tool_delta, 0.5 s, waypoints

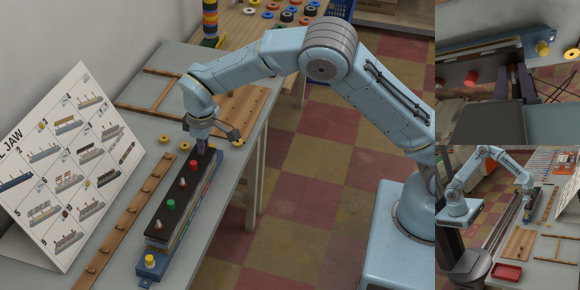R -42 907 1023, 0 100 0, 33 0 94, 16. Base. Camera 1003, 0 66 75, 100 0 0

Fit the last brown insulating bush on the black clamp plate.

R500500499500500500515 B500500500
